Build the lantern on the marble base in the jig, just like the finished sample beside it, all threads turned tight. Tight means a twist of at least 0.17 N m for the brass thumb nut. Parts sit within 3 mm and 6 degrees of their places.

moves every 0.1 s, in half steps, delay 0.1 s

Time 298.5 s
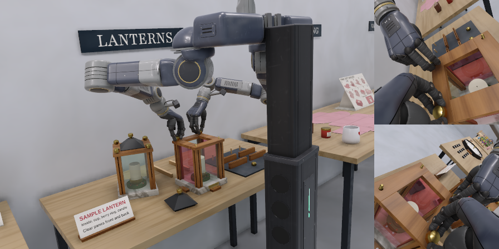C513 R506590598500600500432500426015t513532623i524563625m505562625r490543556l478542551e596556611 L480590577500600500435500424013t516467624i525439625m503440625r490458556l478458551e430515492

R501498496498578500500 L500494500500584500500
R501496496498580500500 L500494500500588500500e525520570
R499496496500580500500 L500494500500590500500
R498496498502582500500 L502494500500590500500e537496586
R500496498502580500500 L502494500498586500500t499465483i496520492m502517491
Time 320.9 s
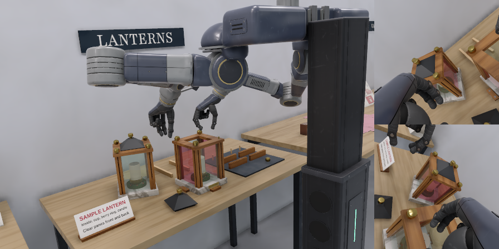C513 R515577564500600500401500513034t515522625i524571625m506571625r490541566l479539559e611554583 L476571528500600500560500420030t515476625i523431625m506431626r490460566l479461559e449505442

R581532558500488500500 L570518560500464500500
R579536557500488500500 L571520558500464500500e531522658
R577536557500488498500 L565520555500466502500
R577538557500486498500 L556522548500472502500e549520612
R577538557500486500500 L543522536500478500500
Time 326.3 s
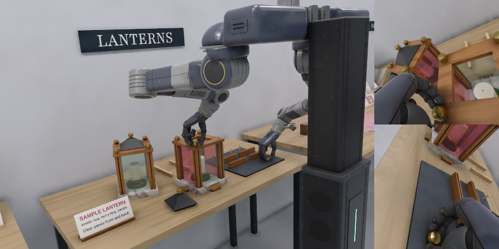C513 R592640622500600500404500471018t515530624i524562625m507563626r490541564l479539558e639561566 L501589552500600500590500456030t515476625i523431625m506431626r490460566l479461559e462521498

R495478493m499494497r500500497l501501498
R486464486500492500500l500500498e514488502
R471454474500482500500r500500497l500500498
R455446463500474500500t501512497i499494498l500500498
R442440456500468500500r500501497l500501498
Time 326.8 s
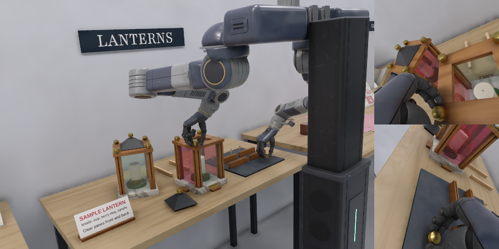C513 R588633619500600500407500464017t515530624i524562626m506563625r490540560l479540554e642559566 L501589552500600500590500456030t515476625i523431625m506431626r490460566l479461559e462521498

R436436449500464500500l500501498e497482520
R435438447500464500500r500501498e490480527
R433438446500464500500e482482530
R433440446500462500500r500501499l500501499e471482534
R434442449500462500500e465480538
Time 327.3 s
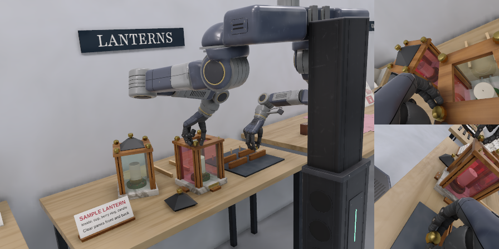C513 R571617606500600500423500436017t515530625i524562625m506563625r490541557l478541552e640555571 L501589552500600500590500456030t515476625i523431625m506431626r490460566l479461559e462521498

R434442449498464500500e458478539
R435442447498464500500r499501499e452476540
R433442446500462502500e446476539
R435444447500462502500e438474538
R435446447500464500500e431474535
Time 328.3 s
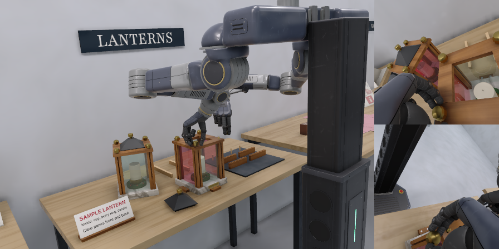C513 R535587578501600500485500401017t515530625i524562625m506563625r490543556l478542551e608541589 L501589552500600500590500456030t515476625i523431625m506431626r490460566l479461559e462521498

R464482469498478502500e445484503
R478494481500488500500
R493498491
R501498496
hold
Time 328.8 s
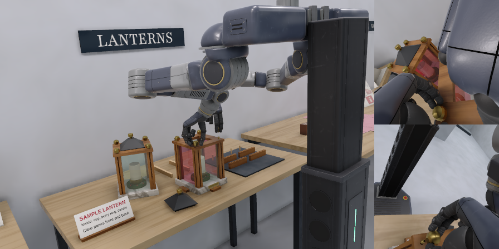C513 R526582572501600500502500400017t515530625i524562625m506563625r490543556l478542551e596537590 L501589552500600500590500456030t515476625i523431625m506431626r490460566l479461559e462521498

hold
Rt500512496m500495498
hold
R502500498
hold
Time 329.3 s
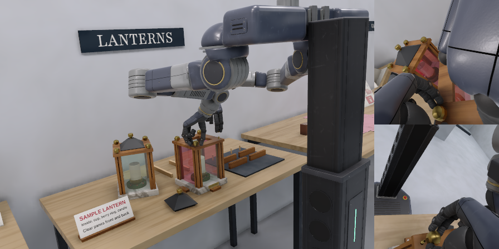C513 R526582572500600500502500400017t515530624i524562625m506563625r490543556l478542551e596538590 L501589552500600500590500456030t515476625i523431625m506431626r490460566l479461559e462521498

R502500498
R502500498500498500500
hold
R500498498
R500500498
R500504498
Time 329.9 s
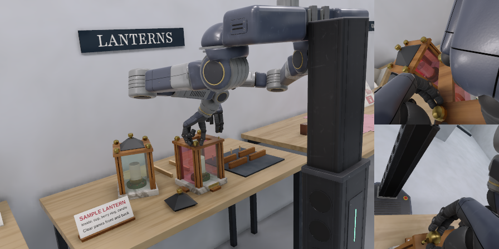C513 R526583572500600499503499400017t514530624i524562625m506563625r490543556l478542551e596538590 L501589552500600500590500456030t515476625i523431625m506431626r490460566l479461559e462521498

R502510498
R502510498
R502510498
R501510496
R501510496
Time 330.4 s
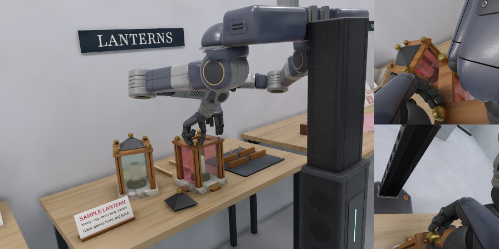C513 R526585572500600500502500400017t514530624i524562625m506563625r490543556l478542551e596539590 L501589552500600500590500456030t515476625i523431625m506431626r490460566l479461559e462521498

R500508498
R500508498
R502510498
R502510498
R500510498
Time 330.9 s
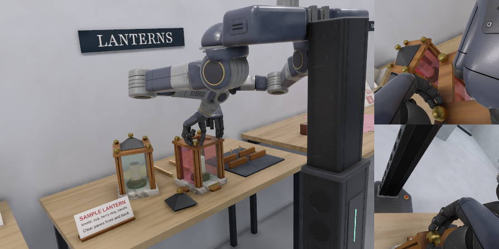C513 R526588572500600499503499400017t514530624i524562625m506563625r490543556l478542551e596540589 L501589552500600500590500456030t515476625i523431625m506431626r490460566l479461559e462521498

hold
hold
Lt500495500i500503500m500504500
R500500498500502500500t502516496i499492498m500492498 L500500498500502500500t500494500i500505500m500506500
Rt502517495m500491497 Lt500494500i500505500m500506500
R500500498502502500500 L500498498500502500500t500495500i500505500m500506500
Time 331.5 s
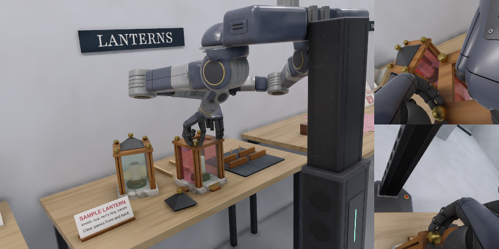C513 R526589572500600499502499400017t515531624i524562625m506563625r490543556l478542551e596541589 L501589552500600500589500455023t515472625i524434625m506434626r490460566l479461559e461521498

R500500498502504500500i498492497 Lt500499500i500505500m500501499
R502500498500504500500 L500500498500504500500t500495498i500502499m500503498
R502500498500506500500 L500500498500506500500t501488496i499504498m500506497r500499498l500500498
R500500498500514500500 L500500498500512500500t501486496i499505498m500507497r500500497
R500500498500542500500e538508499 L500498498502538500500r500500497l501500497
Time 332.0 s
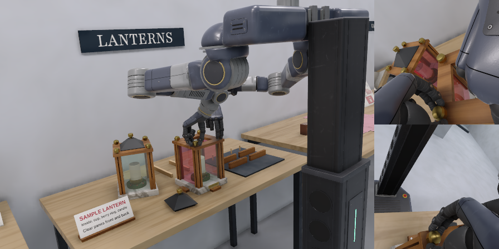C513 R526589572500600500498500400016t514531624i524561625m507563625r490543556l478542551e598542589 L501590552500600500588500452018t516470624i524437625m507437625r490460565l479461559e461521497

R500500498500572500500 L500498498502566500500t500488497r500500497e465464447
R500500498500586500500 L500498498500578500500r500500497l501499498
R500500498502588502500 L501498496500580500500m499506498r500500497l500500498e465460429
R498500498500588502500 L500498498500580500500t500486496i499506499m499507498r500500497l500500498
R498500498500586500500 L500498498500580500500t500485495i499507498m499508497l500500498e480446441
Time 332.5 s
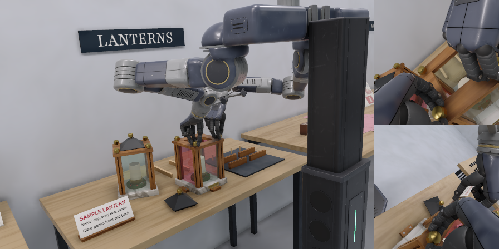C513 R526589572500600500439500421016t515531624i524562625m507563625r490543556l478542551e615547586 L501590551500600500547500412017t516469624i524437625m506437625r490460561l479460555e453513483

R498500500500586500500 L498500498500580498500t500483494i499508497m500509496r500499497l500499498
R498500500500584500500 L499500496500576498500l500499498e510414487
R498500500500570500500 L500498498500562498500t500484495
R498500500500550502500 L500498498500544498500r499499499l500499499e530424528
R500500500500526500500 L500498500502522498500
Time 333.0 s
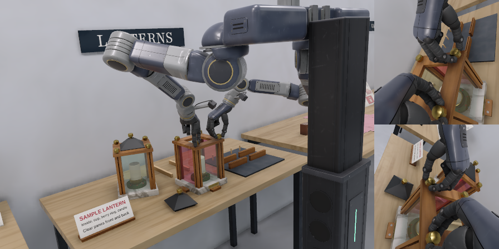C513 R526589571499600500401499485016t515530624i523561625m507562625r490543556l478542551e627554578 L500590551500600499479499402016t516468624i524437625m506436625r491459557l479460552e454493477

Lt499490497i499506498m500507497r499499499l500499499
R498500500 L500498498500502500500i499505499m500507498r500498499
hold
R500500500500500500500 L500498498
hold
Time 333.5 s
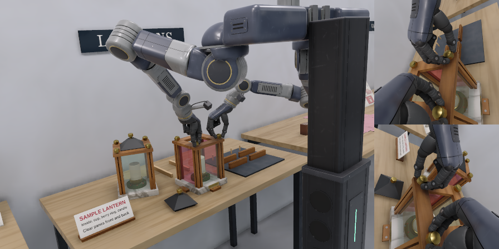C513 R526589571499600500400499497016t515530624i523561625m507562625r490543556l478542551e628556577 L500590551500600500468500405017t516469624i524437625m507437626r490457556l478458551e456488479

R500498498
hold
L500498498
hold
Rt502516495i499494498m499494497 Lt499490498i499505499m499506498
R500500500t501507498i500498499m500497499 L500498498500498500500t499496499i500502499m500502499
Rt500499500i500501500m500501500 L500498498500496500500t500501500i500499500m500499500
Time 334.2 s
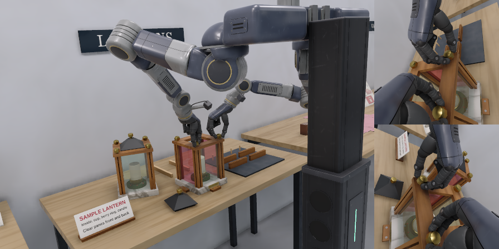C513 R526589571499600500400499497017t515530624i524561625m506562625r490543556l478542551e628556577 L500589551500600500469500405018t516469625i524437625m506437626r490457556l478458551e456488479

R500500500500496498500t500498500i500502500m500502500 L501500496500492500500t500502500i500498500m500498500
R500500500500494498500t500497500i500503500m500503500 L501500496500484500500t500502500i500497500m500497500
R500500498500488500500t500497500i500503500m500504500 L503500496500462500500t500503500i500496500m500497500
R500500498500482500500 L502500498500438500500e476596483
R502498498500478500500i500502500m500502500r500499501l500499501 L502498500500422500500i500499500m500498500r500501502l500501501
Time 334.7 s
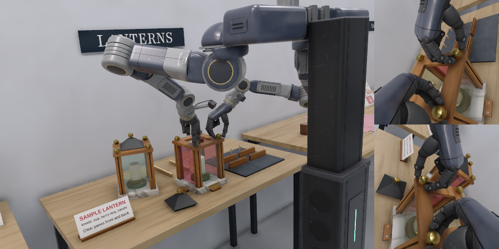C513 R526590572499600500400499490025t515526624i524565625m506566625r490543556l478542551e628555578 L500590551500600500491500400025t516473625i524433625m506433626r490457556l478458551e452498474

R502498498500476500500i500502500m500501500r501497503 L502498500500416500500r500504504l501503503e506572541
R504498499500476500500t500501500r500498506l501498505 L504498499500414502500t499500500r500501505l501502505
R504498499500476500500r500499504l501499504 L504500499500414502500m500501499r500501503e532548577
R502500500500476500500r500500503 L502500498500414502500r500500502l500500502
R500498498502476500500r500500502l500500502 L502500498500416502500r500500502l500500503e542540574
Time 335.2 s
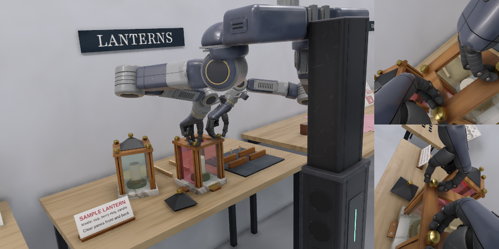C513 R526589572500600500405499468027t515526624i524567625m506568625r490540561l478540555e626552580 L500589552501600501565500424027t515474625i524432625m506432625r490459561l479461555e454517485

R500498498502480500500r500500502 L502502498498430500500r500500502
R500498498500486500500r500500502l500500502 L502500498498448500500r500500502l500500503
R501498496500492500500r500500502 L503500496498470502500r500500502
R501500496500496500500r500500502l500500502 Lr500500502
Rr500500502 L501500496500500500500r500500502
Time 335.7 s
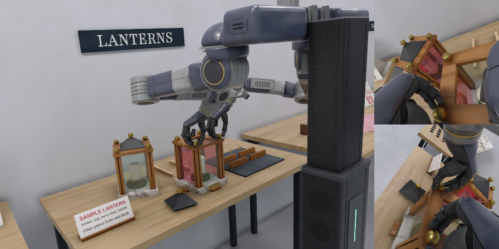C513 R526589572499600500411500455026t515526624i524567625m506568625r490540564l478540558e624551582 L501589552500600500594500465027t515474625i524432625m506432625r490459564l478461559e463526498

Rl501500501
R500498498 L500498498l501500500
Le501520494
Le504552484
Le509574477
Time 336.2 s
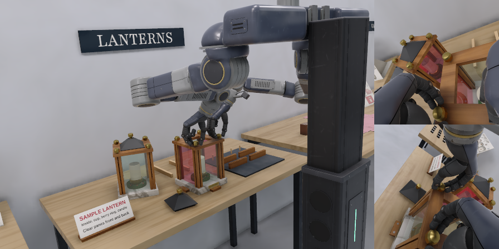C513 R526589572499600500411499455026t515526624i524567625m506568625r490540566l479540559e624551582 L501589552500600500593500464027t515474625i524432625m506432625r490459566l479461559e463528498

Le515578476
Le521576477
Le525572477
Le531568478
Le535564479
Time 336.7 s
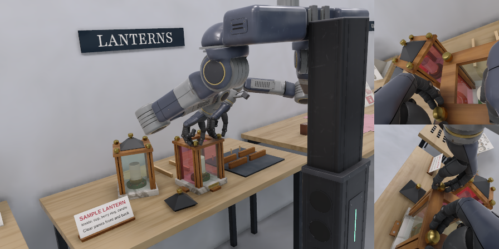C513 R526589572499600500411500455026t515526624i524567625m506568625r490540566l479540559e624551582 L500589552500600500593500464027t515474625i524432625m506432625r490459566l479461559e467548491

Le537560481
Rt500504500i500497500m500496500 Lt500495500i500504500m500504500e532546484
Rt500505500i500496500m500495500 Lt500494500i500505500
R500500498500502500500t500505500i500496500m500495500 L500500498500502500500t500494500i500505500m500505500
Rt500505500i500501500m500495500 L500500498500504500500t500500499i500505500m500505500
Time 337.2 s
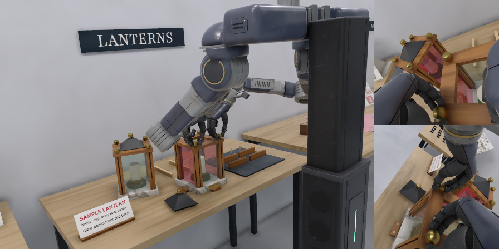C513 R526589572499600500411499455020t515529625i524565625m506564626r490540566l479540559e624551582 L501589552500600500593500464020t515471625i524436625m506436625r490459566l479461559e476561487

R500500498500502498500t500501500i500499500m500499500 Lt500495499i499501500m500501500
R500500498500504498500t500507498i499496499m500497498r500500499 L500500498502506500500t501488497i499504499m500503499r500500499l500500499
R503498496500510500500t501512496i499492498m499495497r500500497l500500497 L500500498502516500500t502481495i499506498m499505497r500500497l500500497
R503498496500528502500t501510497i499494499e513502494 L500500498500546500500t502480494i499508497m499507497
R501498496500548500500t501511497i499493498r500500497 L498500498500576500500r500500497l501500497
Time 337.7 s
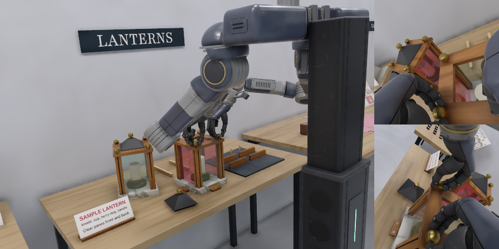C513 R526589572500600500408500462017t515532624i524565625m506562625r490540564l479540557e625552581 L501589552500600500588500453017t515469625i524438626m506437625r490459564l479461557e474561485

R500498498502556500500t502512496i499493498m500494498r500500497l501501498 L498498498500590500500r500500497e446476420
R501498496502558500500t503510497m500495498r500500497l501501498 L498498498500594500500t501482494l501499498
R500498498500558500500i499494498r500500497l500501498 L498500498502594500500r500500497l500500498e451460419
R500498498500558500500t503511497r500500497l500500498 L500498498502594500500
R500496498500558500500t503514496i499493498m500494498l500500498 L500498498500594498500r500499497l500500498
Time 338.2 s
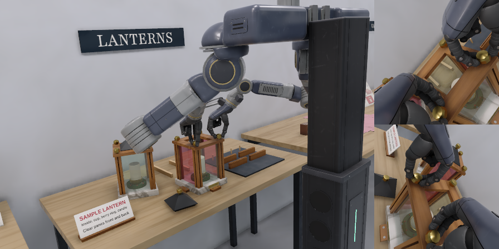C513 R526589572500600500401500514016t514531624i524564625m506562625r490540560l479541554e628556577 L500589551499600500523500403017t515469624i524437625m506438625r490460560l479460554e461554465

R500496498500556500500t503513496m500495498r500501498l500501498 L498500500500590498500
R498498498500554500500t503515495i498493498m500495498l500501498 L498498500502586498500
R498498498500552500500t503516495i498492498m500494498r500501499 L500498500502582498500t500483494r499499499l500499499
R500496498500552500500t504517495r500501499 L500498500500584500500
R500496498500554500500 L500498500500588500500
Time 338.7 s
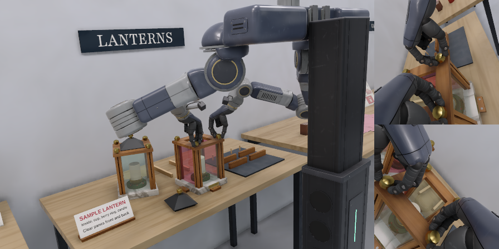C513 R527589572500600500421500561016t514531624i524563625m506561625r490541557l478542551e621565572 L500589551500600500444499417017t515469624i524437625m506438625r490458557l479460552e453541459

R498498498500556500500r499501499e444514496 L500498500502590498500t500483495i498509497r500499499l500499499
R498498498500558500500 L500498498502592498500
R498498498500550498500 L502498500500584500500
R498498498500538498500 L502498500500564500500e513484564
R498498500500524500500 L502498498500540500500t499485495m500505497
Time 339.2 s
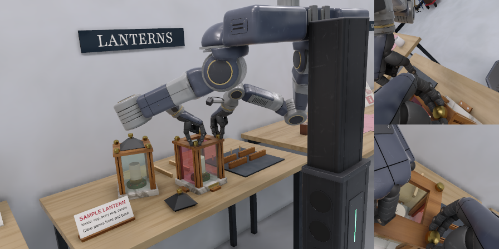C513 R526589572500600500460500591016t514531624i523563625m506561625r490542556l478542551e607570569 L500590552500600500401500483017t516469624i523437625m506438625r490457556l478458551e455539475

R498496500500512500500 Lt499483494i499510497m500506497
L502498498500504502500
hold
Lt499489497i499507498m501504499
R500498498500500500500
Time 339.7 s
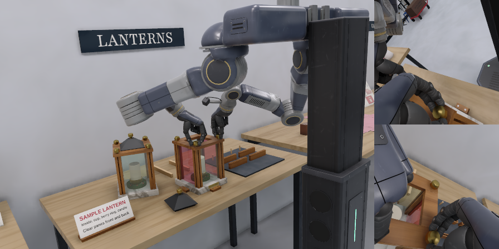C513 R526589572499600500468500595016t514531624i523563625m506561625r490542556l478542551e604570568 L500590552500600500400500495016t515469624i524437625m506438625r490457556l478458551e456537480

hold
hold
hold
R500498498500500500500
Rt505517494r500501499
hold
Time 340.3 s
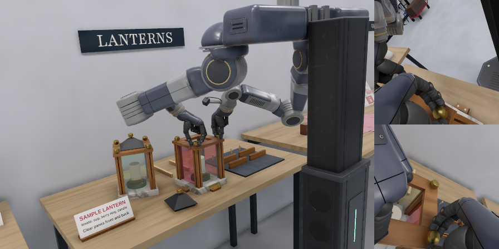C513 R527589571499600500469500595016t514531624i524563625m506561625r490542556l478542551e604570568 L500589552500600500400500495017t514469624i524437625m507437625r490457556l478458551e456537480

hold
R500498500500496500500t503512496i499495498m500496498 Lt500491498i499504499m500503499
R498498500500492498500t501503499i500498499m500499499 L500498498500498500500t500497500i500501500m500501500
R498496500500488498500t500499500i500501500m500501500 L500498498500494500500t500501500i500499500m500499500
R498496500500478498500t500498500i500502500m500503500 L500498498500488500500t500502500i500498500m500498500
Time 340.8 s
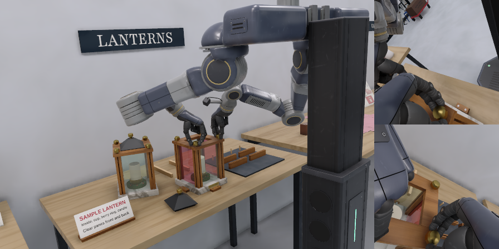C513 R526589572500600500465500594018t515530624i524564625m506561625r490543556l478542551e604570568 L500589552500600500400500494019t514470625i524436626m507437625r490457556l478458551e456537480

R498498498500450500500t500498500i500504500m500504500 L500498498500474500500t500503500i500497500m500497500
R500498498500424500500t500498500m500504500e575480514 L501500496500460500500t500503500i500496500m500496500
R502498498500410500500 L503500496502452500500
R504500499500404500500 L502498498502448500500t500502500i500499500m500499500r500502502l500501501e490504454
R504500499500402500500 L502498498500448500500r500502506l501502505
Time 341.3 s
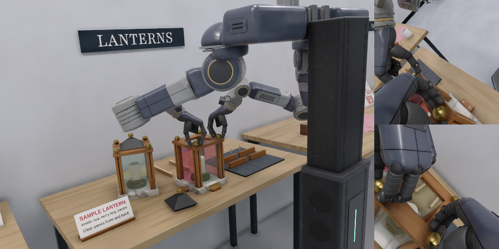C513 R526589572500600500417500556026t514526624i524568625m506566625r490543556l478542551e618566571 L500589552500600500408500461027t514474625i524432625m507432625r490457556l478458551e455539472

R502500498500402500500m500501500r500499502l500499501 L500500498500448500500r500500505l500501504
R500500500498402500500r500498506l501498505 L500500498500446498500r500500503l500501503
R500498500498402500500m500501500r500499505l500499504 L500498498500446498500t501500500i499500500r500500502l500500502e494494471
R500496500498402502500t501500500l500499503 L501498496500448500500r500500502
R500498500498402502500r500500502l500500502 L501500496500448502500r500500502l501500502
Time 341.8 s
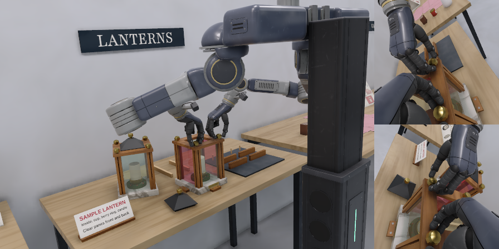C513 R526589572501600501405501468027t514526624i524568625m506567625r490541561l478540555e627551581 L500589552500600500438500421028t515475625i524432625m507432625r490459562l478460556e453539462

R500498498500402500500r500500502 L503500496500446500500r500500502
R500498498500402500500r500500502l501500502 L503498496500446500500r500500502l500500502
R500498498500402500500r500500502e412466524 L502500498500448500500l500500502
R500498498500402502500r500500502l500500502 L502500498500448500500r500501501
R500498498500402500500r500500502 L502498498500446500500r500501501
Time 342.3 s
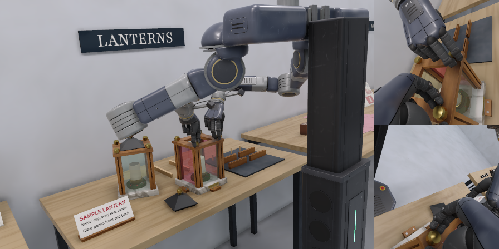C513 R526589572500600500470500405027t515526624i524568625m506567625r490541564l479540558e608544588 L500590551500600500483500401028t515475625i523432625m507432625r490459565l478461559e454542459

R500500498500406500500e406464505 L500498500500448500500e515530522
R500500498500424500500r500499501 L500498498500458500500
R500498498502446500500l501499501 L502498498500470500500
R502498498502472500500 L502498498500484500500
hold
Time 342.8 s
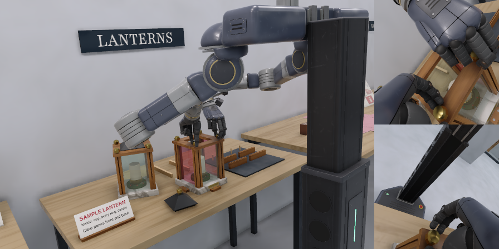C513 R526589572500600500538500408027t515526624i524568625m506567625r490540566l479539559e588536589 L500589551501600500522500402028t515475625i523432625m507432625r490460566l478461560e458549463

R502500500500500500500
hold
L502500500
Rt500504500i500497500m500496500 Lt500494500i500504500m500505500
Rt500505500i500496500 Lt500493500i500505500
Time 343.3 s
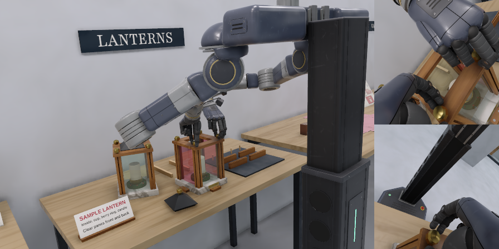C513 R526589572500600500539500408026t515526624i524568625m506567625r490540566l479539560e587536589 L500589551500600500522500403027t515474625i523432625m507432625r490460566l478461560e458550463

R502498498500502500500t500505500i500496500m500496500 L502498498500502500500t500493500i500505500m499506500
Rt500504500i500501500m500495500 Lt500499499i500505500m499506500
R502500498500504500500t500501500i500499500m500499500 L500500498500502500500t500494498i500502499m500503499
R502500498500506500500t500507498i499496499m500497499r500500499l500500499 L500500498500506500500t501487496i499505498m500505497r500500498l501500498
R502498498500516500500t501513496i499493498m500495497r500500497l501500497 L503500496500514502500t502480494i499507497m500507496r500500497
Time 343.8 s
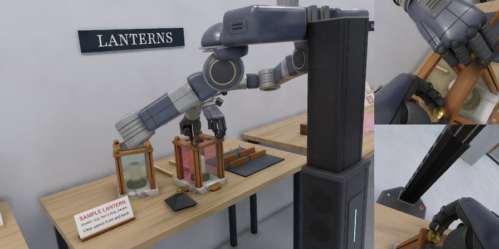C513 R526589572500600500537500407020t515530625i524565625m506563626r490540566l479539560e587536589 L500589551501600500520500402019t515471625i524437626m506437626r490460566l478461559e458549463

R502498498502550500500t501510497i499495499m500496498e544512504 L502500498500544500500t502480494i499508498r500500497l501500497e481466479
R502498498502584500500t502511497m500495498r500500497l501500497 L502500498500576500500m499508496r500500497
R504498499500592502500r500500497l501500497e587532498 L502498498500584500500r500500497l500500498
R504498499500590502500r500500497 L502498500500580500500t501482494i499509497m500508497r500500497l500500498
R502498498500588500500r500500497l500500498e583526487 L502498500502578498500r500500497l500500498
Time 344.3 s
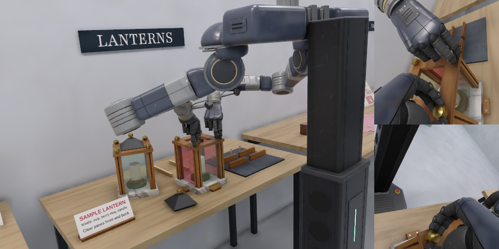C513 R526589572500600501476501403017t515531624i524564625m506563625r490540561l480539555e602541589 L500590551500600499466499406016t516468624i524436626m506438625r490460561l479460556e453539459

R503498496500588502500t502512496i499494498m500494497r500501497l500500498 L502498498502578498500
R503498496500590502500t502511497i499495499m500495498l500501498 L502498498500582500500t500482494r500499498l500499498
R503498496500594500500r500501498e566520475 L502498498500586500500
R503498496500596500500l500501499 L504498499500586500500t499488496i498507498m500505498r500499498l500499498
R503498496500594500500t502512496i499495498r500501499l500501499 L504498499500584500500
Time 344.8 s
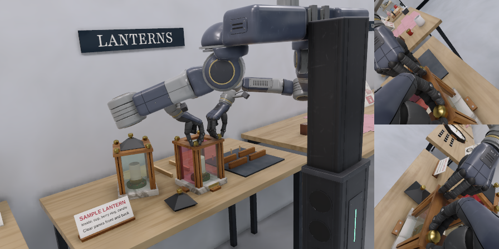C513 R526589572500600501410501456017t515532624i523564625m507563625r490541558l479540552e623548584 L500590552500600500410500456016t516468624i524436625m506438625r490459558l479459553e453536468

R501498496498592500500t503514496i499493498m499494498 L502498498500584500500i499507498r499499499l500499499
R501498496500594500500t503516495m499493497r499501499l500501499 L502498498502584500500l500499499e525480582
R501498496500598500500r499501499 L503498496502586500500r500498499
R499498496500602500500i499493498 L503498496500590500500t499486496i499508498
R498498498502602500500r500501499 L500498498500590500500t500484495m499506497e545474585
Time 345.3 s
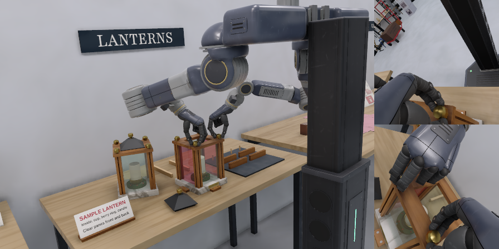C513 R527589572500600499410500543016t515532624i523564625m506562625r490542556l478541551e626558576 L500590552500600501406500535017t515469624i524436625m507438625r490458556l478458551e459533489

R498498498502588500500 L500498498500576502500t500482494i498509497m499507497
R498496498502566498500 L501498496500556502500r499500500
R498496498500536498500 L501496496500532500500m500507497
R500498498500514498500
Lt500487496i499507498m500505498
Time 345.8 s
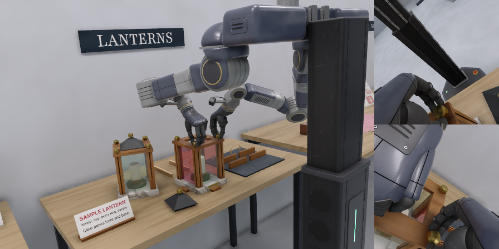C513 R526589571499600500450500586016t514531624i523563625m506562625r490543556l478541551e610567571 L500590552501600500437501578016t515468624i523436625m506438625r490457556l478458551e468529503

Lt499488497m500504498
hold
hold
hold
hold
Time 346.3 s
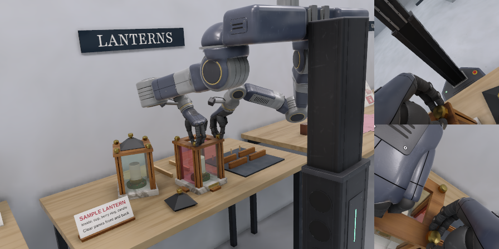C513 R526589571500600500450500587016t514531624i523564625m506562625r490543556l478541551e609567571 L500589552500600500437500578017t515469625i523436625m506438625r490457556l478458551e468529503

hold
R500496498500498500500t503510498i499496499m500496499 Lt500492498i500504499m500503499
R500496498500496500500t500502500i500499500m500499500 L501496496500496500500t500499500i500501500m500501500
R500498498500490500500t500499500i500501500m500501500 L501496496500490500500t500501500i500499500m500499500
R500498498500478500500t500498500i500503500m500503500 L501496496500478500500t500502500i500497500m500497500
R500498498500448500500t500497500i500504500m500504500e550478515 L500498498502450500500t500503500i500496500m500496500e474506466
R502500498500420500500i500503500 L498498498502422500500t500503500i500496500
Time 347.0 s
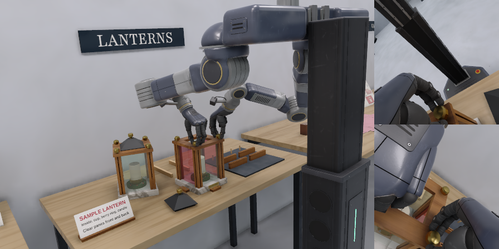C513 R526589571500600500442500582021t514528625i523565625m506564625r490543556l478541551e612567571 L500589552500600500430500572021t514471625i524434626m506436625r490457556l478458551e466530502

R502500498500404500500t500499499i500500499 L499500496500406500500t500503500i500499500r500500501l500500501e456522421
R503500496500398500500t500499500i500499500r500498502l500499502 L501500496500402500500r500502504l500502504
R502500498500400500500t501499500m500501500r500498506l500498505 L499498496500404500500t501501500r500501503l500501503
R502498500500404500500i500501501r500500505l500499504 L499498496500406498500r500501506l501502505e474518412
R500498500500406502500i500501500r500500503 L501498496500406498500r500501505l501500503
